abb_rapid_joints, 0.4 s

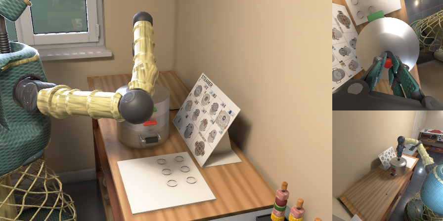R joints 158 79 55 125 -61 -109 24, 465 -417 325, 0 1 -100, -41 91 0, 18. Torso joints 578. Base. Camera -609 -1531 927, 66 60 -45, 68 -73 3
MoveAbsJ [158.2,78.6,55.0,125.1,-61.0,-109.0,23.6], vmax, fine, tool0;
g_MoveTo 17.6;
Set_torso [578.3];
Set_base [0.0,0.0,0.0];

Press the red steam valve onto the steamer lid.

MoveAbsJ [158.2,78.6,54.9,125.1,-61.2,-109.1,23.6], vmax, fine, tool0;
g_MoveTo 8.6;
Set_base [-0.1,0.0,0.0];
